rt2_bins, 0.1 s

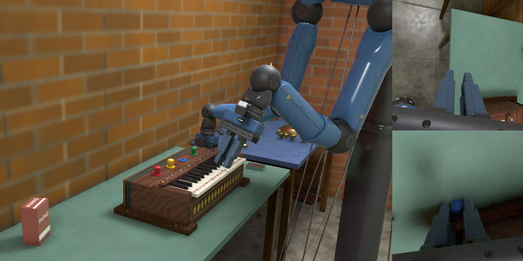R 369 -458 36, 10 7 -99, -58 81 0, 22. L 576 305 322, 46 8 -88, 58 -78 23, 15. Base. Camera 946 1241 677, -29 -92 -27, -96 29 4

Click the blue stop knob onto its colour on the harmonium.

0 128 129 142 128 128 128 255 128 128 128 128 128 128 216 128 128 128
